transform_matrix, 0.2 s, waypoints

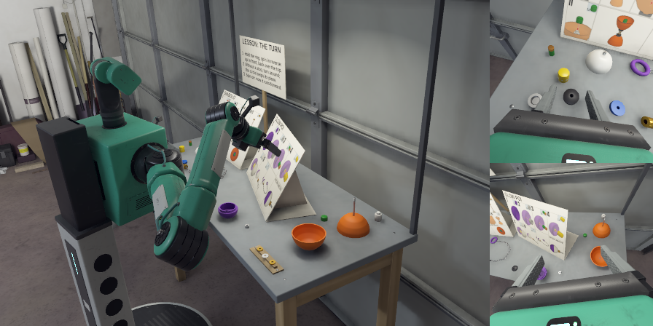R 311 -426 355, 73 6 -68, 5 -100 -3, 110. L 535 451 44, 73 -12 -67, -17 -98 -1, 56. Base. Camera -530 -1305 871, 60 68 -42, 73 -68 -7
right matrix: 0.682 0.050 0.730 0.311 0.012 -0.998 0.058 -0.426 0.732 -0.031 -0.681 0.355; gripper: 0.110
left matrix: 0.663 -0.174 0.729 0.535 -0.122 -0.985 -0.124 0.451 0.739 -0.007 -0.674 0.044; gripper: 0.056
base: 0.000 0.000 0.000

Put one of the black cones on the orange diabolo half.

right matrix: 0.681 0.051 0.731 0.311 0.012 -0.998 0.058 -0.426 0.732 -0.031 -0.680 0.354
left matrix: 0.662 -0.183 0.727 0.541 -0.128 -0.983 -0.131 0.447 0.738 -0.006 -0.674 0.027
